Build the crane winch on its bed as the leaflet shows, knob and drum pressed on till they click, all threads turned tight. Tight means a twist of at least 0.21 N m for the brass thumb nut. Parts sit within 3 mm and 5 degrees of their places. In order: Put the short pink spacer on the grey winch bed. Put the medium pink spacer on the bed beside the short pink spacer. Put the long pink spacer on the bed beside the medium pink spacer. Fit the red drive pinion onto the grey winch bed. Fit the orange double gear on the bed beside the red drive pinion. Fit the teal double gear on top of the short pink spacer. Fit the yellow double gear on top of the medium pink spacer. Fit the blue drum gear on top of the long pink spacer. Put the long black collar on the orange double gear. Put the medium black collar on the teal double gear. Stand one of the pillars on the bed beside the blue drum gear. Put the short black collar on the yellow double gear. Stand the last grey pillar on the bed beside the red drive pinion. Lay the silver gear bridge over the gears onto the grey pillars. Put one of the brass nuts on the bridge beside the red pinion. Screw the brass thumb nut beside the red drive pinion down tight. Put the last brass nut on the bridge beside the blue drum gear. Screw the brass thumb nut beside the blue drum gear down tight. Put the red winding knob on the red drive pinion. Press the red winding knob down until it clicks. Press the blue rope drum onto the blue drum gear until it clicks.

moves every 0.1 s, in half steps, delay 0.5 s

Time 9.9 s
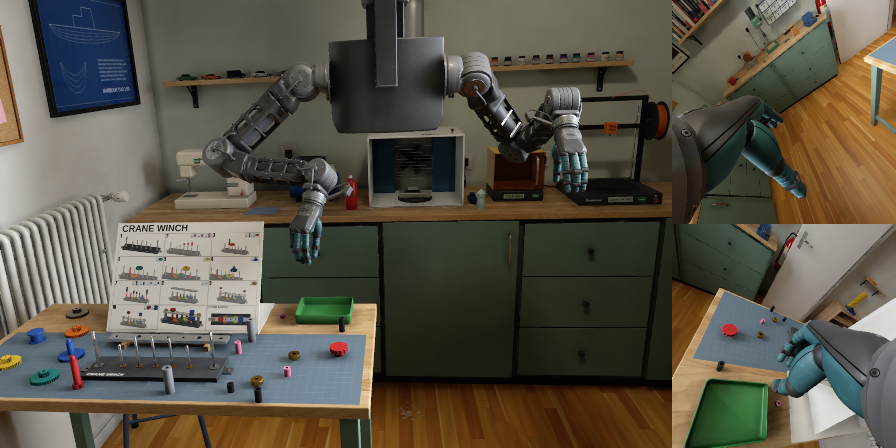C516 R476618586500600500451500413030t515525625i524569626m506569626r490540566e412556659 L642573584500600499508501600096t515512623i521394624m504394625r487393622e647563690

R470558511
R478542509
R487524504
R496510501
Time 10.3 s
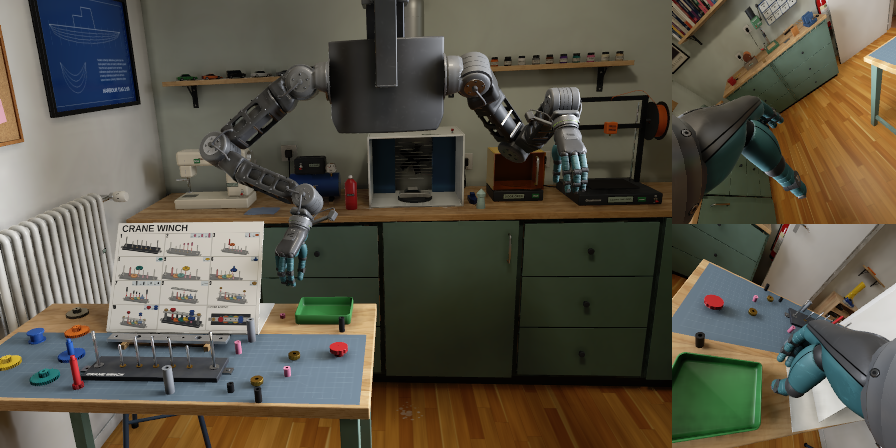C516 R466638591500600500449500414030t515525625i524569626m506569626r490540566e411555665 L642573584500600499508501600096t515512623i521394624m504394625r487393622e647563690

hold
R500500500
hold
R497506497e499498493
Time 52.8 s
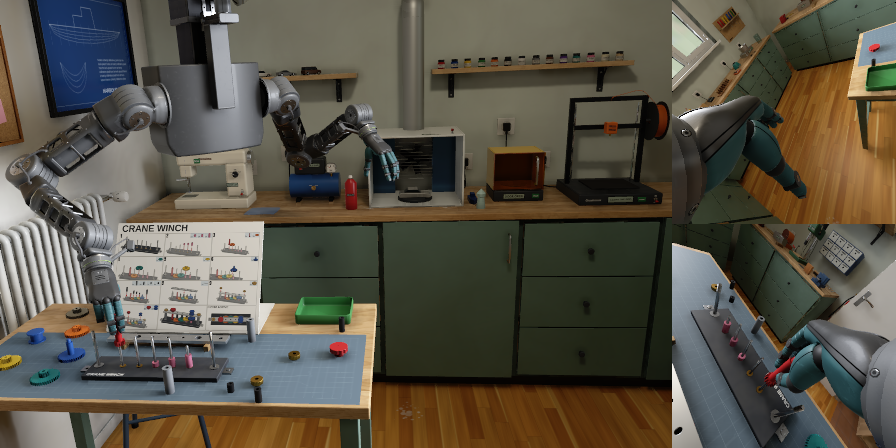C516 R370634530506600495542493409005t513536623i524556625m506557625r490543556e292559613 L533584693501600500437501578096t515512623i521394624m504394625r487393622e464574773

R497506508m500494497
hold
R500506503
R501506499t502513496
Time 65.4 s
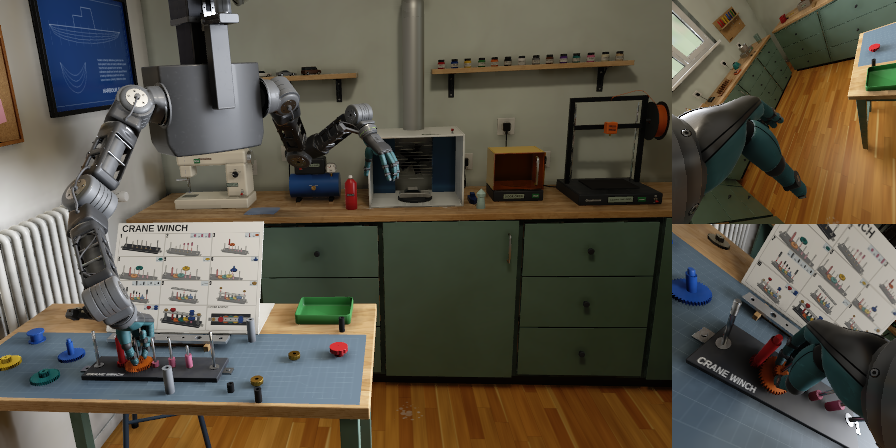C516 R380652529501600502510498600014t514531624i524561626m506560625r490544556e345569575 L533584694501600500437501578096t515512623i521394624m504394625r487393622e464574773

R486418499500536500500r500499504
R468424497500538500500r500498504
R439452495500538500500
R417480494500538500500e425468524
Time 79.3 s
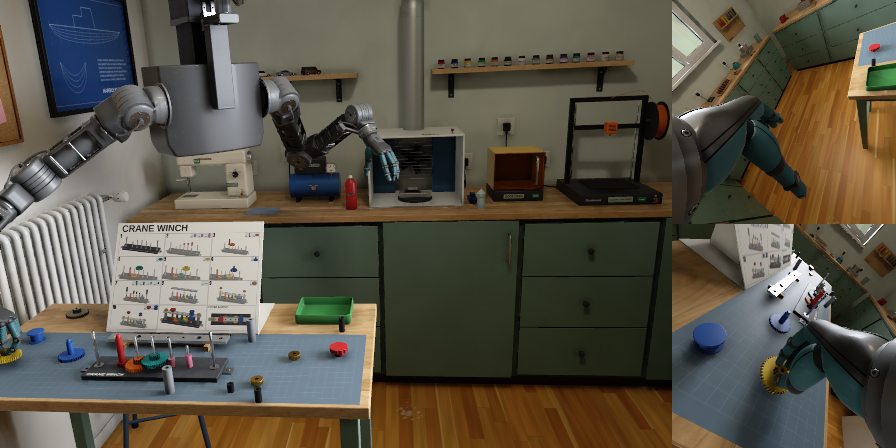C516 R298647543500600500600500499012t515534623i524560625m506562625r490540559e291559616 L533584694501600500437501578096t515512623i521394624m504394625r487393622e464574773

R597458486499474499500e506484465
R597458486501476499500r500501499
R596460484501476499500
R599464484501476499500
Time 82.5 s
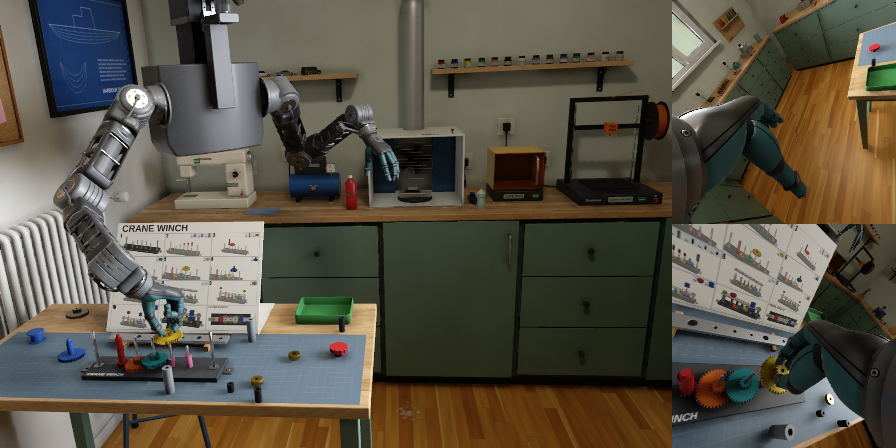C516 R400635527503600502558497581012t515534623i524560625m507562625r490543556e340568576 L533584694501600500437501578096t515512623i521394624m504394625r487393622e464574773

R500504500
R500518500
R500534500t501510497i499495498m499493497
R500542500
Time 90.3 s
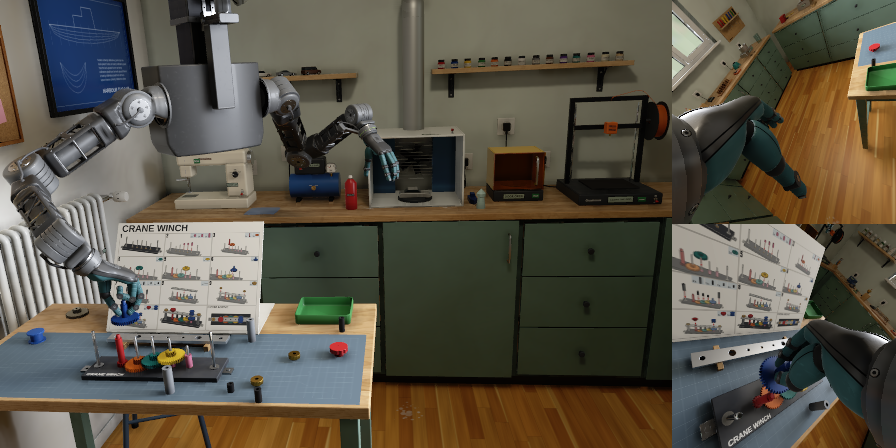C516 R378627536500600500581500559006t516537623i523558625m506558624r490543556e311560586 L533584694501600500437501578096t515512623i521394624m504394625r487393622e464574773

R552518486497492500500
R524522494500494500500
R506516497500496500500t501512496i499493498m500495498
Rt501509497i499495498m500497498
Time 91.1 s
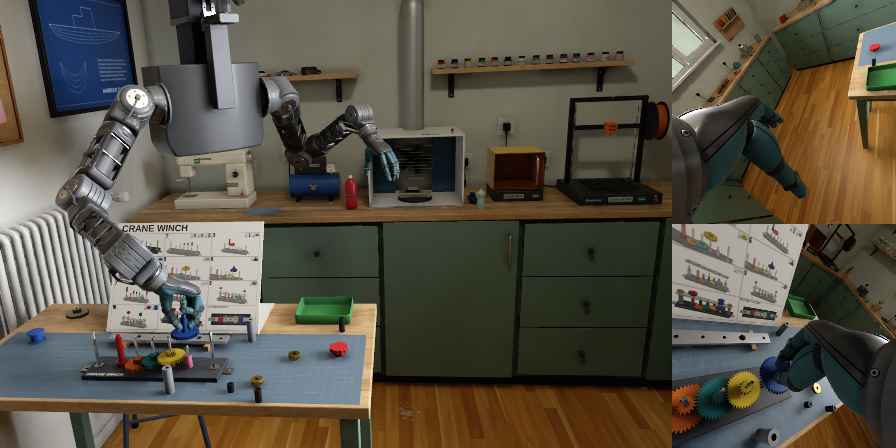C516 R410633527500600501571500570005t516537623i523557625m506558624r490543556e343569576 L533584694501600500437501578096t515512623i521394624m504394625r487393622e464574773

R495506494507500499500
R497512494506500497500
R499520499
R501520501
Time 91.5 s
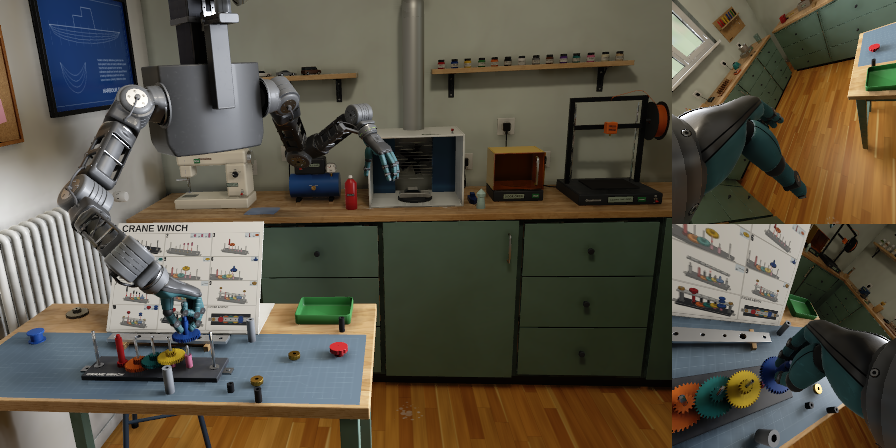C516 R410633527500600500571500570006t516537623i523558625m506559624r490543556e343569576 L533584694501600500437501578096t515512623i521394624m504394625r487393622e464574773

R501514501
R501508499500500500500
R499510499
R500512500
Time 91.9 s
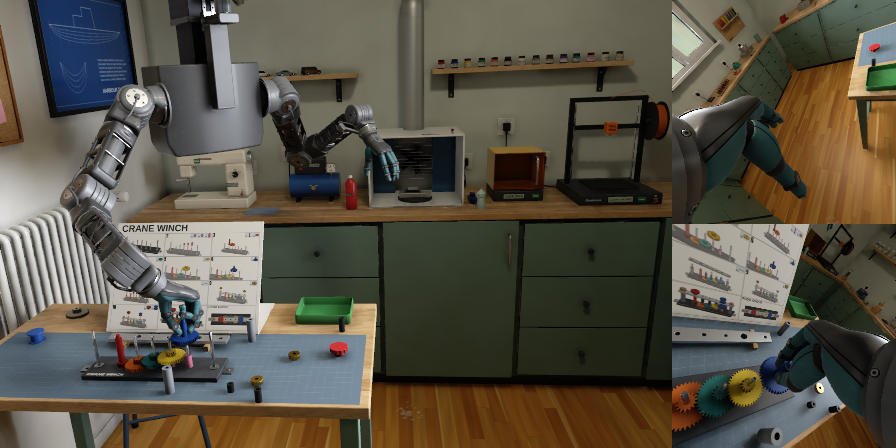C516 R409635526501600504571497570006t515537623i523557625m506559625r490543556e346569575 L533584694501600500437501578096t515512623i521394624m504394625r487393622e464574773

R501512501
hold
hold
hold
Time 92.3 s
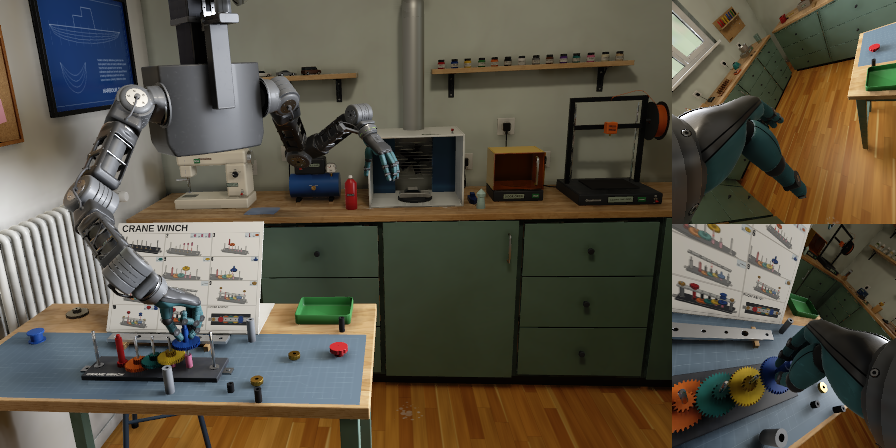C516 R410638526501600504571497570006t515537623i523557625m506559625r490543556e347569576 L533584694501600500437501578096t515512623i521394624m504394625r487393622e464574773

R500510500
R500520500
R500522500
R499516499
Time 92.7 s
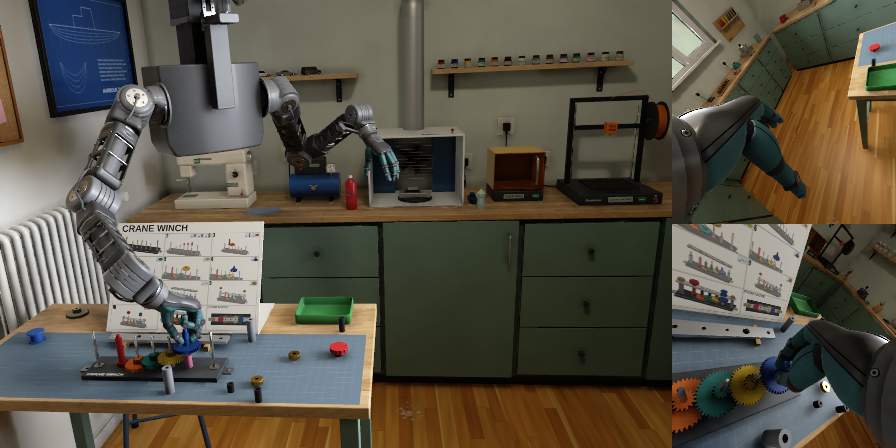C516 R410640526501600504571496570006t515537623i523557625m506559625r490543556e348569576 L533584694501600500437501578096t515512623i521394624m504394625r487393622e464574773

R500508500
hold
Rt502508498m499495498
hold
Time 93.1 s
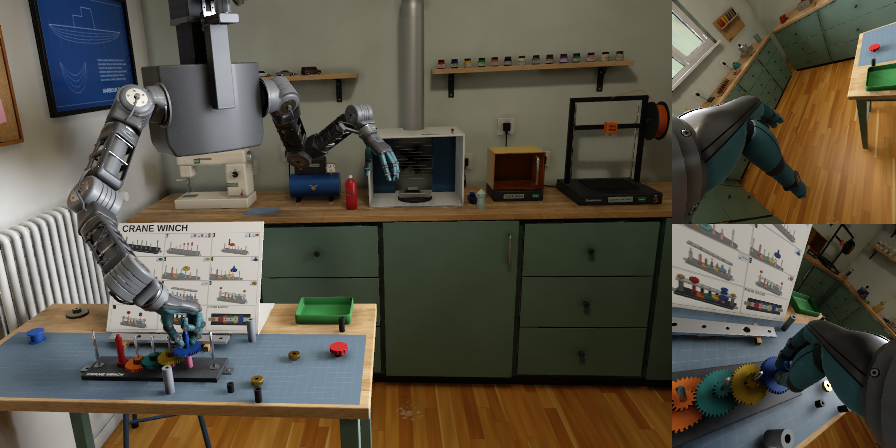C516 R410642526501600504571496570006t515537623i523557625m506559625r490543556e349570576 L533584694501600500437501578096t515512623i521394624m504394625r487393622e464574773

Rt501507498i499496499m500497498
Rt500502499i500499500m501499500
R499498499t499499500i500501500m501502501
R500494500t499497500i500503500m500504501
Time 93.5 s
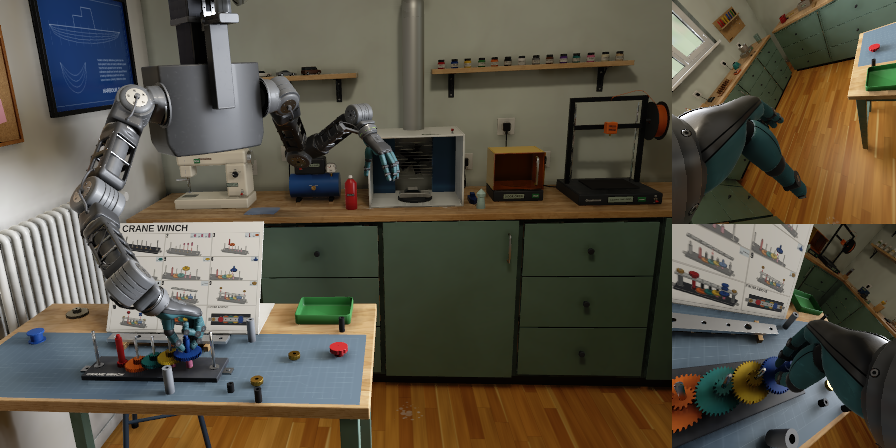C516 R410644526501600504571496570006t515537623i523557625m506559625r490543556e350570576 L533584694501600500437501578096t515512623i521394624m504394625r487393622e464574773

R500490500t500495500i500505500m500505500
R499478501t500490500i500511500m500509500r500498504
R500462500499500501500i500508500m500507500r500497506
R500446500496500501500t500494501r500498508
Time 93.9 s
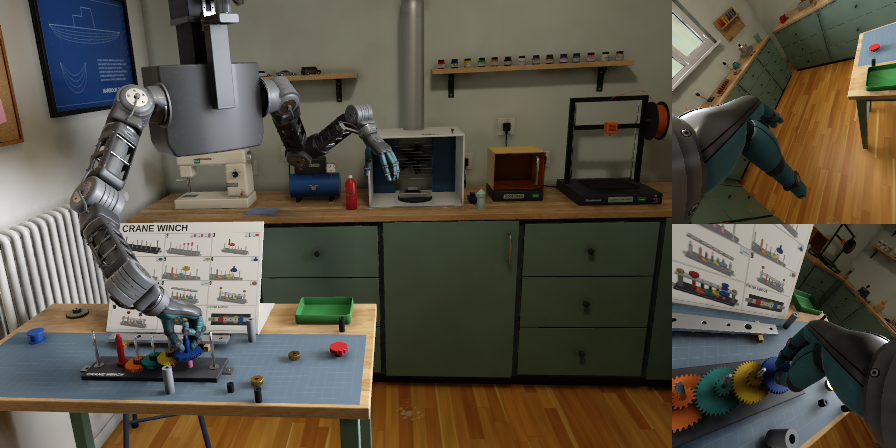C516 R410644526501600504571497570007t516536624i524558625m506559625r490543556e350570576 L533584694501600500437501578096t515512623i521394624m504394625r487393622e464574773

R500438500496500501500
R499446501r500500504
R501460501497500500500
R503478500
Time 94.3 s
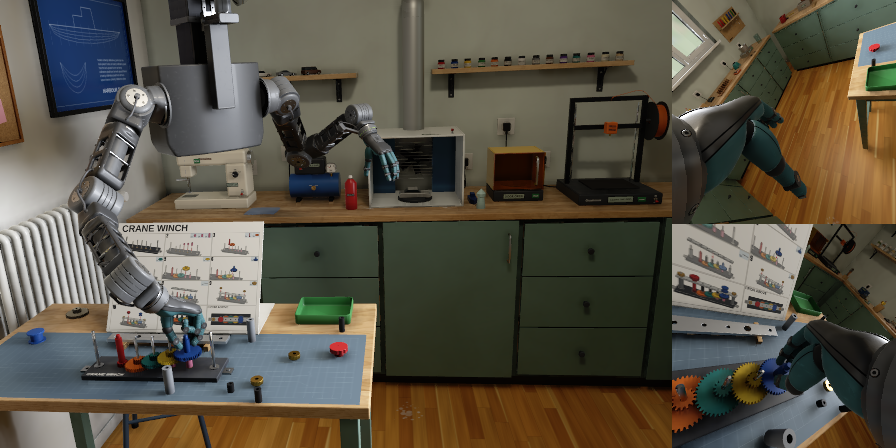C516 R410640526501600504571497570023t515529624i524567625m506567625r490541558e347570576 L533584694501600500437501578096t515512623i521394624m504394625r487393622e464574773

R500492500
hold
hold
R500500500
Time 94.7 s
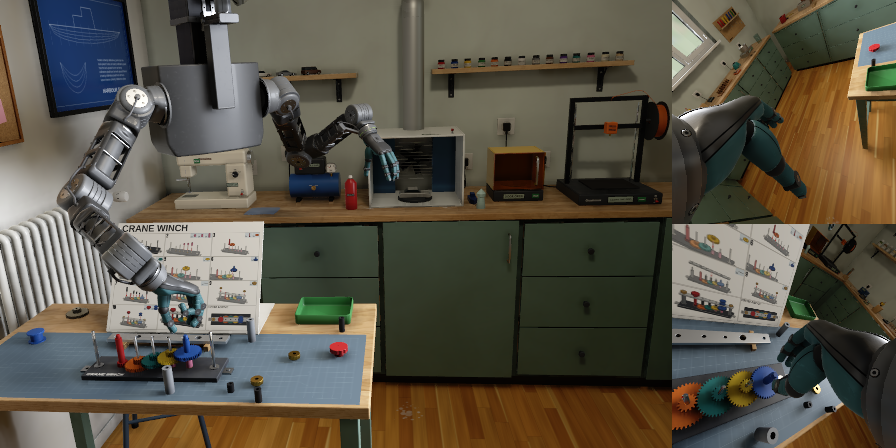C516 R409629526500600501571500570030t515525625i524569625m506569625r490540565e341568576 L533584694501600500437501578096t515512623i521394624m504394625r487393622e464574773

R500490500e499486496 L500490500e500490500
R500474500e499470496 L500474500e500474500
R500460497e499458499 L500460500e500462500
R500456500e500458500 L500456500e501458499
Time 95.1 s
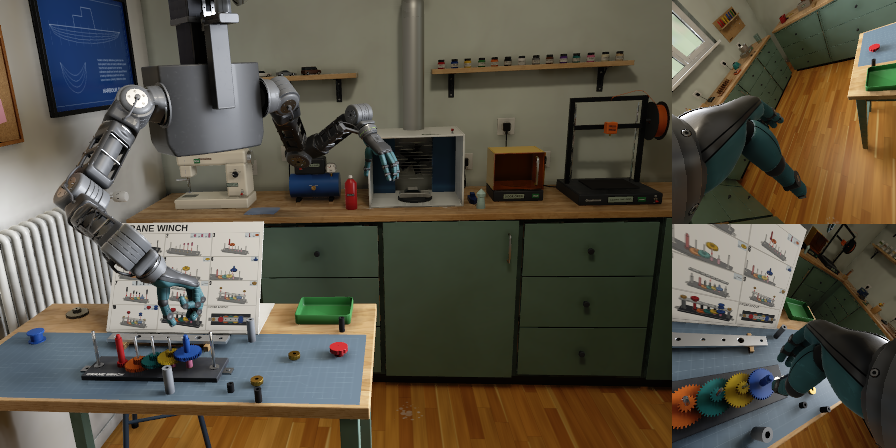C516 R409627526500600500571500570030t515525625i524569625m506569625r490540566e341567576 L533584694501600500437501578096t515512623i521394624m504394625r487393622e464574773

R500460500e500458500 L500460500e500458500
R501472501e503468500 L500472500e497466500
hold
hold
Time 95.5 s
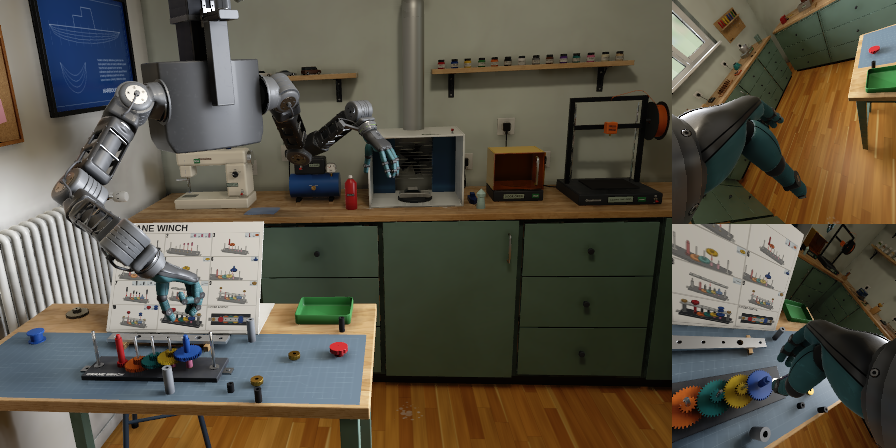C516 R410620526500600500571500570030t515525625i524569625m506569625r490540566e340562575 L533578694501600500437501578096t515512623i521394624m504394625r487393622e464569773

hold
hold
hold
B502501501
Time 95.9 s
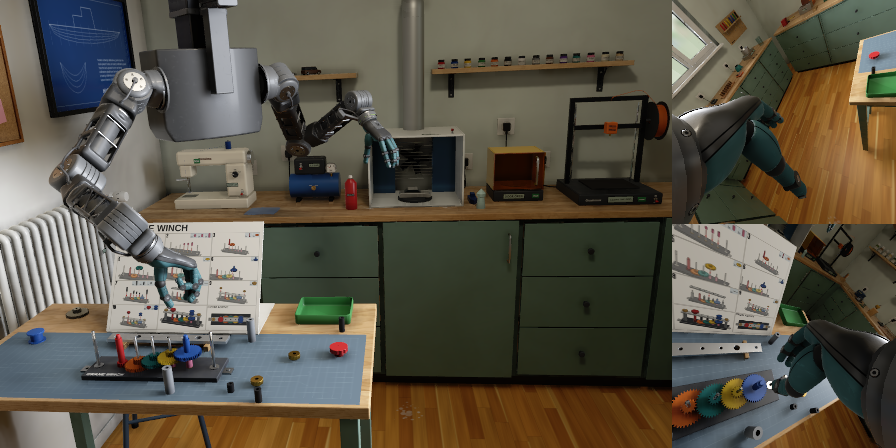C516 R410616526500600500571500570030t515525625i524569625m506569625r490540566e341556575 L533573694500600500437501578096t515512623i521394624m504394625r487393622e464563773

B507507507
L501498499 B516517517
B526526527
B535533536
B542538542
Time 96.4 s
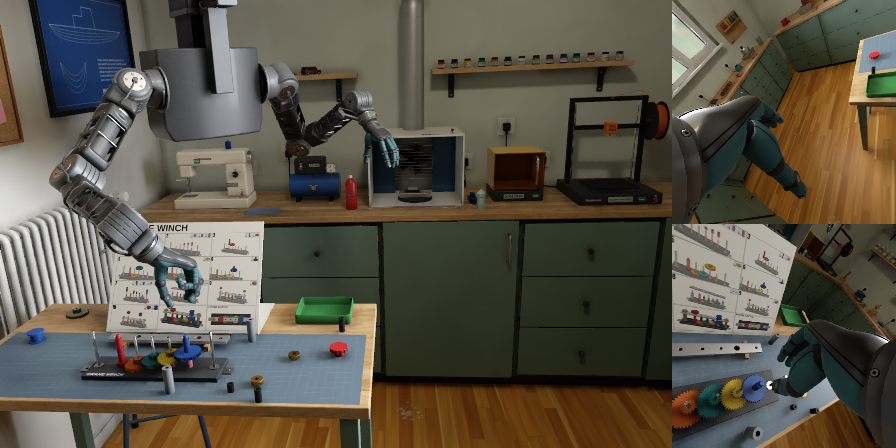C516 R410616526500600500571500570030t515525625i524569625m506569625r490540566e341556575 L534573694500600500437501578096t515512623i521394624m504394625r487393622e464563773

B546540545
B547539545
B546535543
B542529538
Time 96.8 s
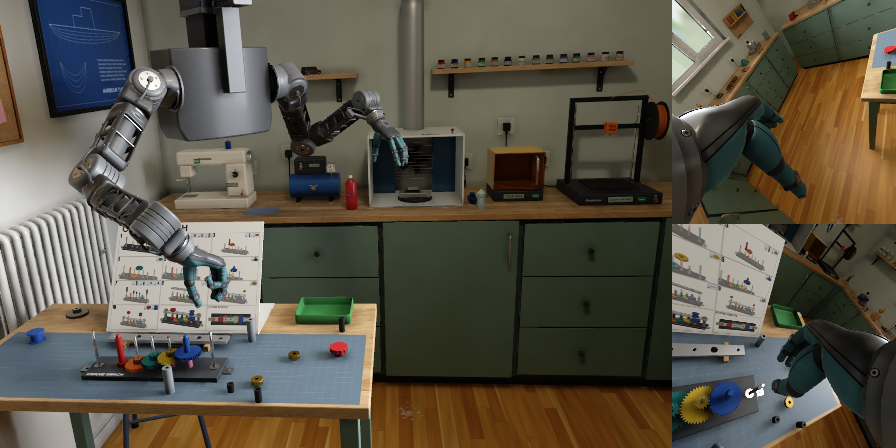C516 R435615526500600500566500575030t515525625i524569625m506569625r490540566e363556570 L546573702501600500432501573096t515512623i521394624m504394625r487393622e471563776

B534523530
B523515520
B511506510
hold
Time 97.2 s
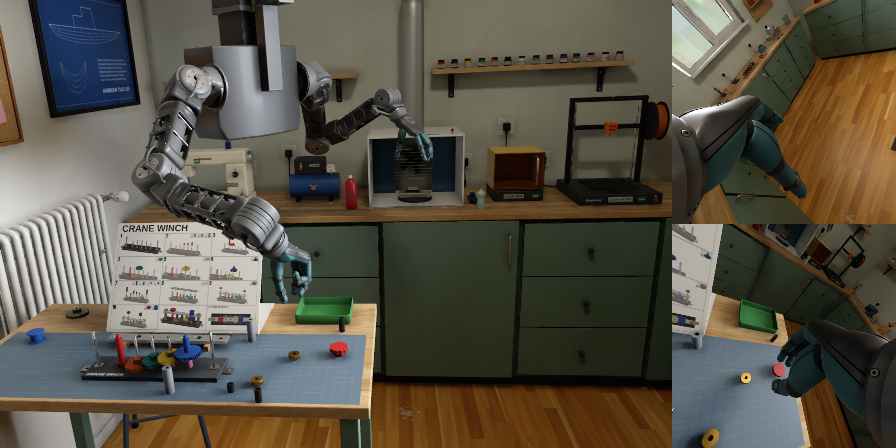C516 R487615528500600500554500584030t515525625i524569625m506569625r490540566e404556561 L571573718501600500422501562096t515512623i521394624m504394625r487393622e484563780

R493500498
hold
hold
hold
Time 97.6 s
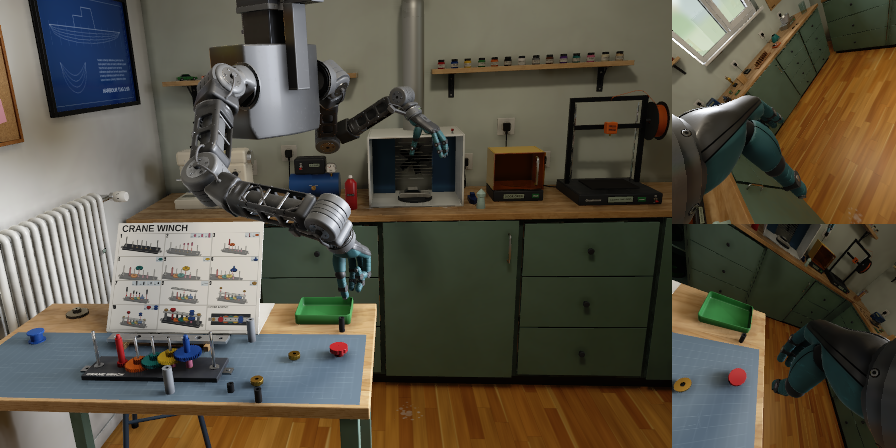C516 R506615529500600500550500587030t515525625i524569625m506569625r490540566e426556557 L579573724501600500418501558096t515512623i521394624m504394625r487393622e490563782

hold
R500490508500510500500
R497486521500522500500
R492508539500530500500
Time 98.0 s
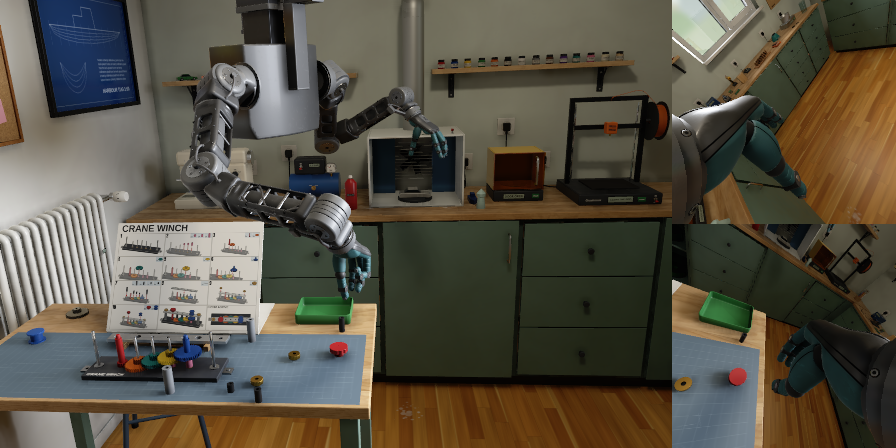C516 R504615529500600500550500587030t515525625i524569625m506569625r490540566e425556558 L578573724501600500419501558096t515512623i521394624m504394625r487393622e490563782

R490538558500534500500
R489554572500536500500
R489558574500538500500
R487560573500538497500
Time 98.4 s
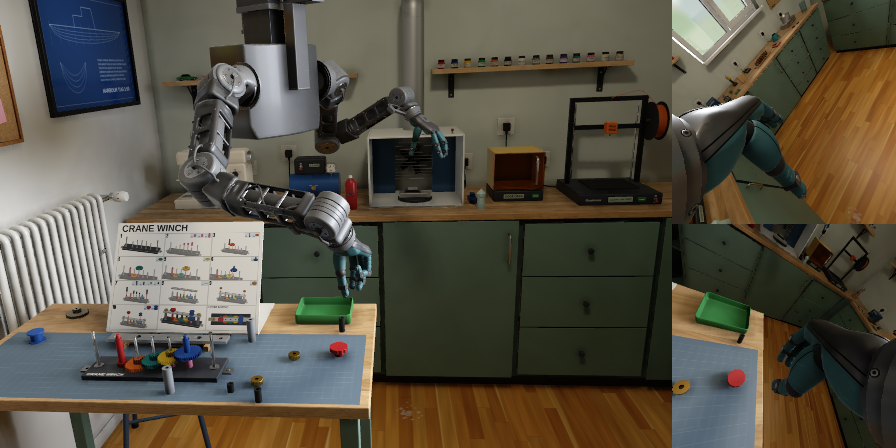C516 R504614531500600500556500583030t515525625i524569625m506569625r490540566e421556558 L578573724501600500419501558096t515512623i521394624m504394625r487393622e490563782

R489562574500538497500
R489562574501536499500
R489558572500536500500
R489552563500538500500
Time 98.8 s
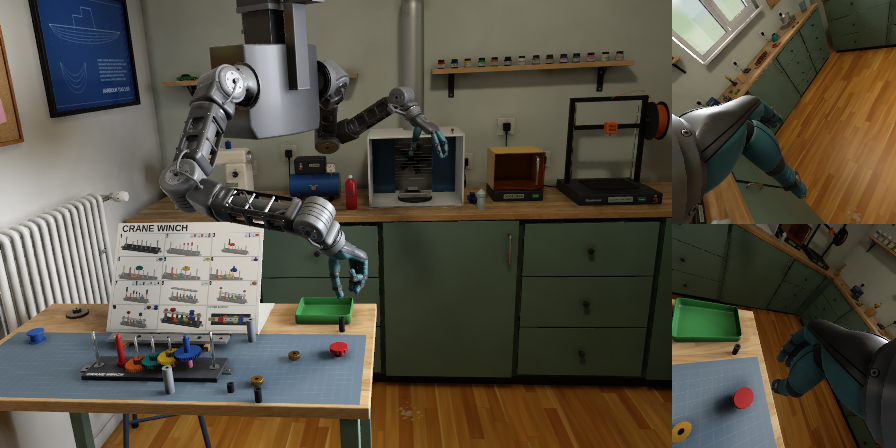C516 R502625547499600500578501562030t515525625i524569625m506569625r490540566e407561565 L578573724501600500419501558096t515512623i521394624m504394625r487393622e490563782

R491546553500536500500
R495536534499532499500
R498524518499526499500
R498512507500514500500
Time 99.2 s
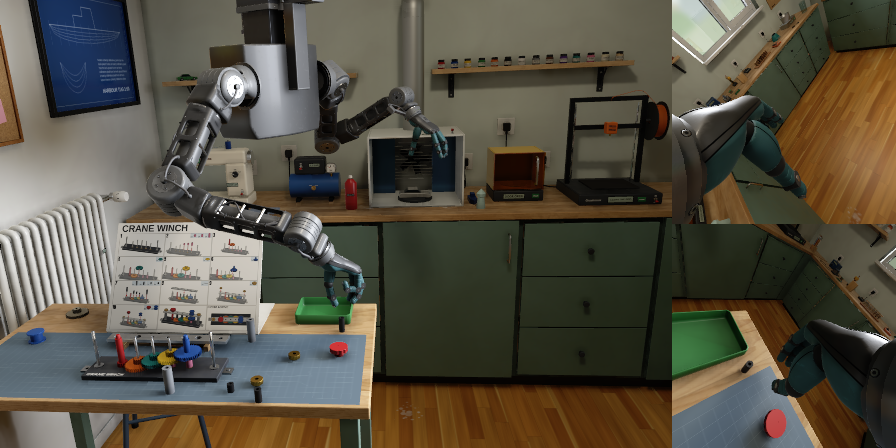C516 R499638562500600500593500538030t515525625i524569625m506569625r490540566e396566574 L578573724501600500419501558096t515512623i521394624m504394625r487393622e490563782

hold
hold
hold
hold
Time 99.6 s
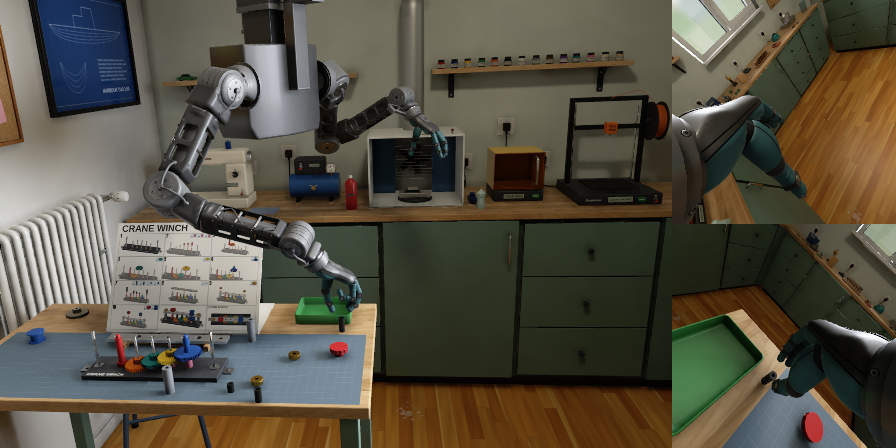C516 R498645568500600500599500517030t515525625i524569625m506569625r490540566e392570582 L578573724501600500419501558096t515512623i521394624m504394625r487393622e490563782

hold
R500516497
R500530497
R501530499
R500522500
R500518500
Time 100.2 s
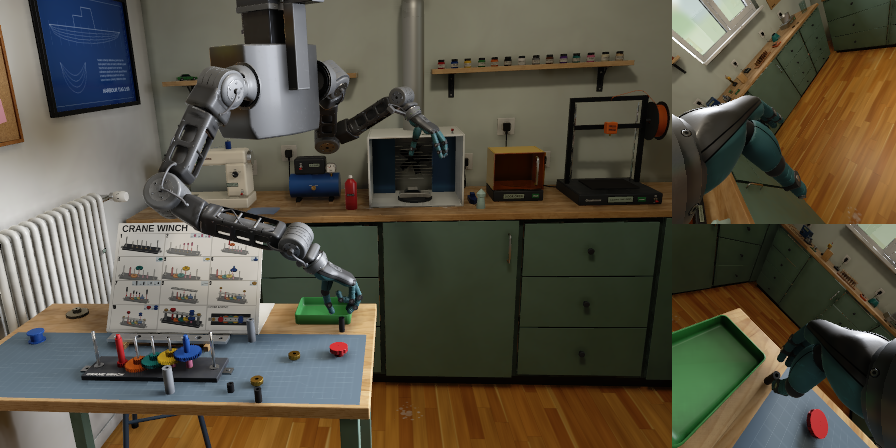C516 R498645569500600500599500517030t515525625i524569625m506569625r490540566e392570583 L578573724501600500419501558096t515512623i521394624m504394625r487393622e490563782

R500516500
R500510500
hold
hold
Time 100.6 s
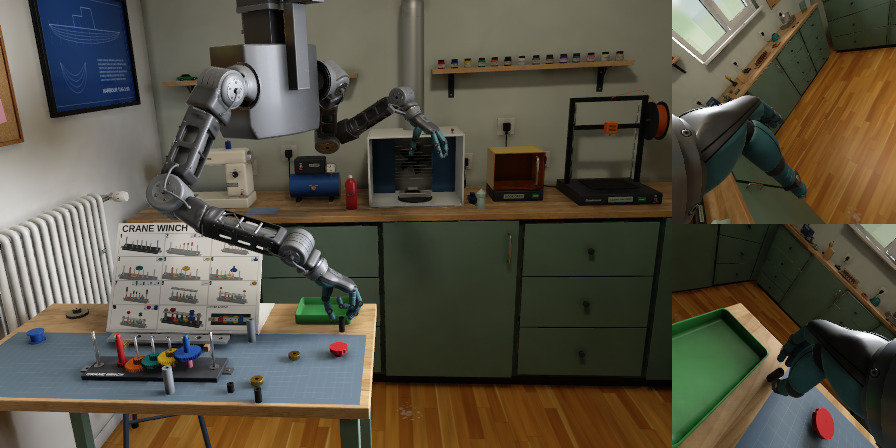C516 R498650568500600500599500517030t515525625i524569625m506569625r490540566e394571584 L578573724501600500419501558096t515512623i521394624m504394625r487393622e490563782

hold
hold
hold
hold
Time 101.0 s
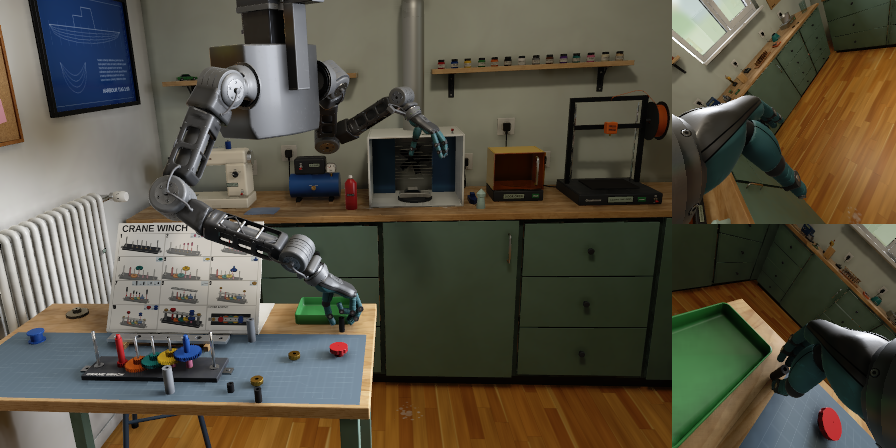C516 R498653568500600500599500517030t515525625i524569625m506569625r490540566e394572584 L578573724501600500419501558096t515512623i521394624m504394625r487393622e490563782

hold
Rt500512500i500489500m500488500
hold
Rt500504499i500499499m500499499
Rt501509497i499496498m500497498r500500499
Rt500504499i500497500m500497500r500501500
Rt501509498i499493500m500493499r500501498
Rt501514495i499492498m499492497r500500497
Rt502516494r500500497
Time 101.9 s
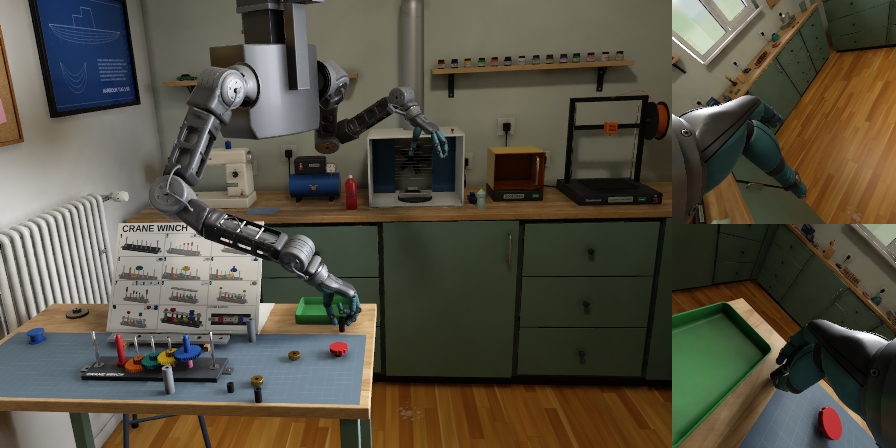C516 R498653568500600500599500517010t515534625i524560625m506559625r490540566e394572584 L578573724501600500419501558096t515512623i521394624m504394625r487393622e490563782

R497496500i499493497m499493497r500500497
R500486500i499492497r500500497
R497472500500498500500t501514495
R493460498500496500500r500501497
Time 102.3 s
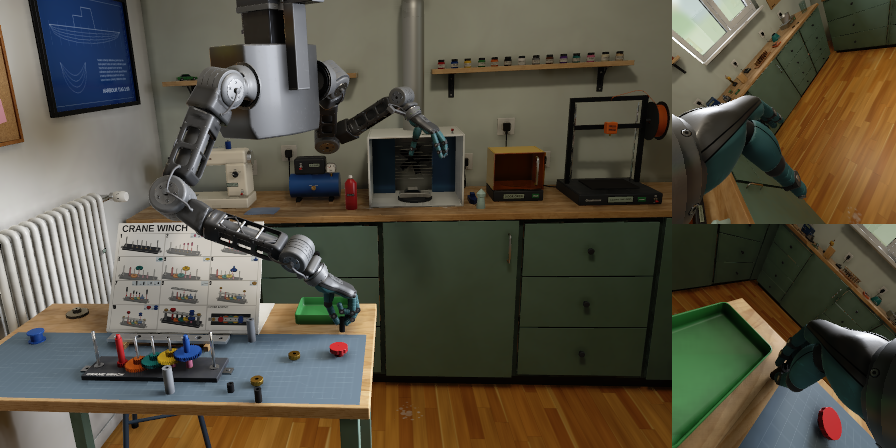C516 R498653568500600500599500517006t515537624i523558625m506558625r490541564e394572584 L578573724501600500419501558096t515512623i521394624m504394625r487393622e490563782

R469458490500492500500
R439464480500488500500
R415474471500486500500i498492497r500501498e439440474
R404482468500486500500e437434478
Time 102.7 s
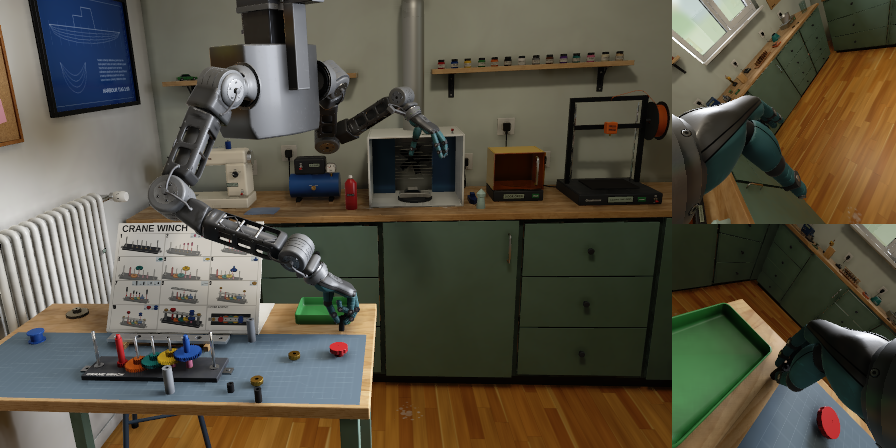C516 R498651568500600500599500517005t515538623i524558625m505558625r490541560e393571583 L578573724501600500419501558096t515512623i521394624m504394625r487393622e490563782

R401484470501486499500e440428481
R398484468501486501500e446428484
R398486468501488501500
R400486469501488501500
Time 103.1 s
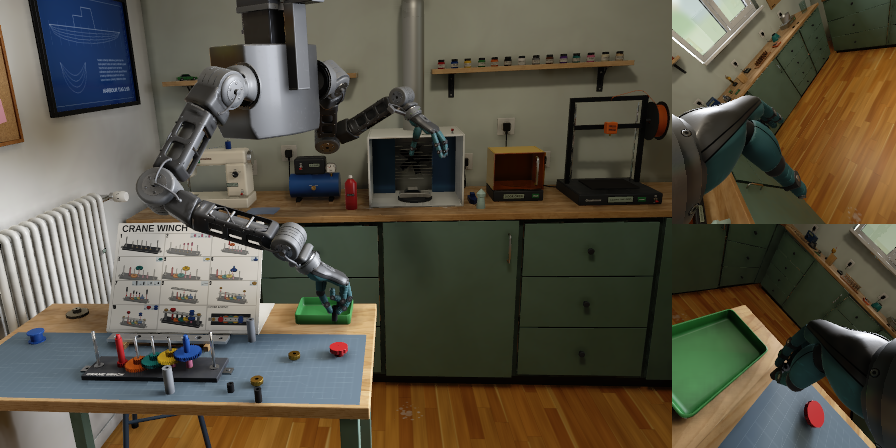C516 R486642564500600499597500525005t515538623i524558625m505558625r490542558e383561578 L578573724501600500419501558096t515512623i521394624m504394625r487393622e490563782

R398486468500486500500
R398486468500486500500
R398486468501486501500
R398486468501486501500
